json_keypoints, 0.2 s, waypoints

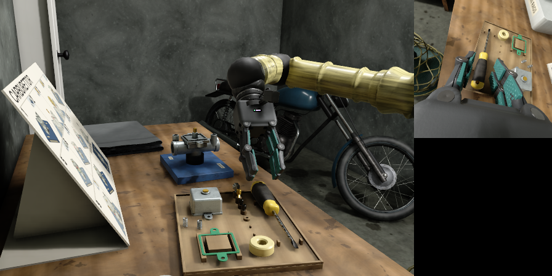R 577 -21 901, -6 72 -69, 100 9 1, 42. Camera 746 655 1164, -8 -96 -28, -100 8 1
{"arm": {"points": [583.8, -107.2, 984.1, 545.8, -23.9, 900.6, 607.5, -18.4, 901.0]}}

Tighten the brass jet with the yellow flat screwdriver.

{"arm": {"points": [584.3, -107.2, 964.1, 545.5, -24.2, 880.6, 607.7, -18.2, 881.0]}}
